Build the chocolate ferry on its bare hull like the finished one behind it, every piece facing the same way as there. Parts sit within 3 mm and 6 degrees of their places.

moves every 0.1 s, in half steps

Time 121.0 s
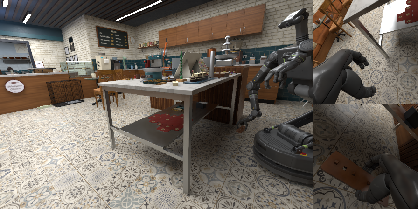C516 R731679589500600501433499575053t516512624i524580625m506580625r490543556l478542551e760566610 L669538438498600500600502493056t515489624i524418625m507418625r490460566l479461559e747513382

R500494500e508498500 L501492501
R497484500e527490498 L503482500e501492501
R496472501e541480495 L504468501500500503500e504482504
R496462501500500503500e547468489 L504458501e506474506
R499454501t500513499e545460485 L504452501e503468508
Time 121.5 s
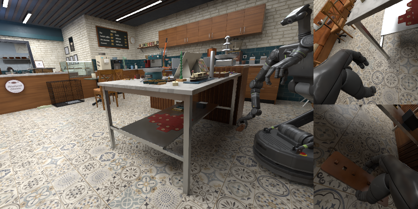C516 R730673589499600501433499575053t516512624i524580625m506580625r490543556l478542551e766562609 L670532438497600500600503494056t515489624i524418625m507418625r490460566l479461559e748510382

R499446501e544454487 L501446501e502464510
R500440500e542452491 L501440501e500462511
R501446499e535454487 L500444500e502462510
R501450499e530456487 L501448501e503460508
R500454500e524458484 L501456501e507460507
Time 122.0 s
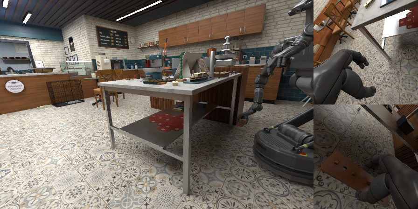C516 R729660589499600501433499575053t516512624i524580625m506580625r490543556l478542551e776551606 L670518438497600500600503493056t515489624i524418625m507418625r490460566l479461559e748500385

R499454501e522458486 L501456501e504462507
R500456500e520458483 L499458501e506462508
R503456500e520456483 L499454501e504460507
R503452500e520456486 L500452503e504458507
R503454500e518458484 L501454501e506460506
